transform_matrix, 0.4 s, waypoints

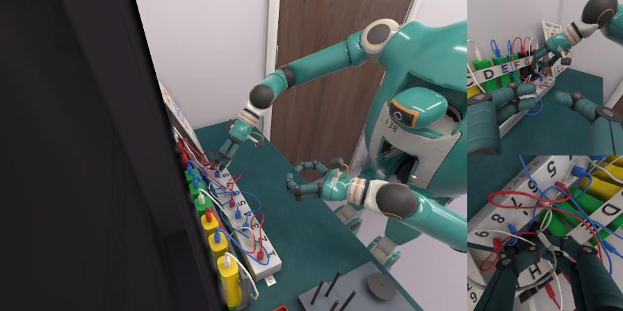R 604 -254 144, 68 8 -73, 44 75 49, 0, tips 0 -5 144, 12 12 147, -12 -1 143. L 480 -77 185, 44 -88 -19, -89 -45 2, 24, tips 0 21 130, 12 -20 131, -12 -20 131. Base. Camera 808 253 633, -34 -68 -65, -88 47 -4
right matrix: -0.588 0.439 0.679 0.604 0.653 0.753 0.078 -0.254 -0.477 0.490 -0.730 0.144; gripper: 0.000; thumb: 0.000 -0.005 0.144; index: 0.012 0.012 0.147; middle: -0.012 -0.001 0.143
left matrix: 0.105 -0.892 0.441 0.480 -0.160 -0.452 -0.877 -0.077 0.982 0.021 -0.190 0.185; gripper: 0.024; thumb: 0.000 0.021 0.130; index: 0.012 -0.020 0.131; middle: -0.012 -0.020 0.131
base: 0.000 0.000 0.000

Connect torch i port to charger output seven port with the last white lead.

right matrix: -0.582 0.446 0.680 0.606 0.659 0.749 0.073 -0.256 -0.477 0.490 -0.730 0.096; thumb: 0.000 0.009 0.137; index: 0.012 -0.002 0.141; middle: -0.012 -0.005 0.141
left matrix: 0.155 -0.809 0.567 0.458 -0.218 -0.588 -0.779 -0.006 0.964 -0.003 -0.267 0.197; thumb: 0.000 0.022 0.130
